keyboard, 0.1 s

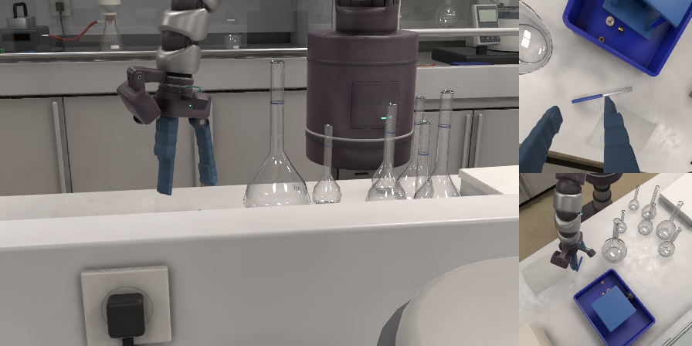R -177 366 1114, -12 99 -12, -70 -16 -69, 93. Camera 439, 0 29 96, 100 0 0

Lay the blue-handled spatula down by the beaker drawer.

> r8 w1
